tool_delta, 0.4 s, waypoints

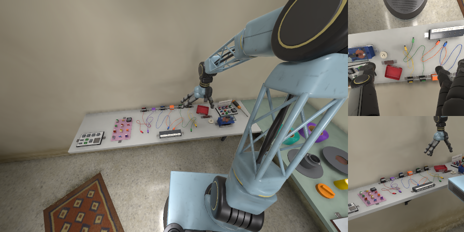R 184 595 588, 1 100 0, -100 1 4, 152, tips 0 -93 176, 30 125 156, 0 90 178, -30 125 156. Camera 831, 0 77 64, 100 0 0

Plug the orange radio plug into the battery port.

R576630534499499498500t500500500i500501499r500501499
